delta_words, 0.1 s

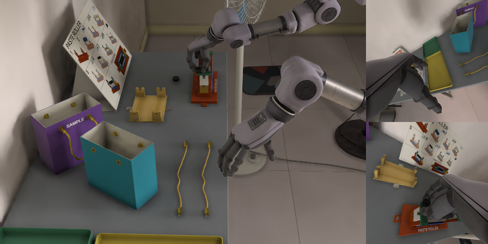R 26 913 1642, 0 100 -1, -87 1 50, 17, tips 14 30 124, 22 62 126, 5 63 125, -11 41 59, -27 38 54. L 122 754 924, 0 100 0, 98 0 20, 96, tips 15 12 123, 26 -105 124, 5 -106 125, -16 -106 122, -40 -102 103. Base. Camera 1041, -2 57 82, 100 3 0

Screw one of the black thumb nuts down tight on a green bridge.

R left 1 away 1 tipaway 1 cw 27 tipright 1 close 15t506538481i498478491m500480490r500500499l500500499 L right 0 tipaway 0 B500500500
